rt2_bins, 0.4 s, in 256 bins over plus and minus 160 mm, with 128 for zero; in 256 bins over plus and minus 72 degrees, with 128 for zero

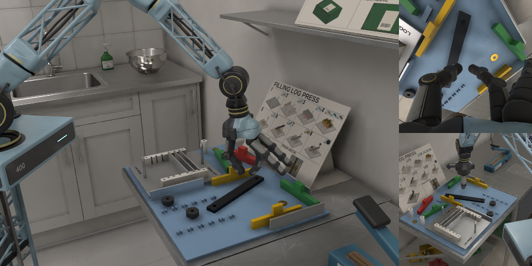R 737 253 906, 13 -2 -99, 97 -23 13, 13, tips 0 -19 176, 30 125 157, 0 17 178, -30 125 157. Camera 896 -881 1489, -24 90 -37, 97 24 -4

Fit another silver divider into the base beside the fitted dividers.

0 185 104 128 128 128 100 234 128 128 128 128 128 128 128 128 128 128 128 128
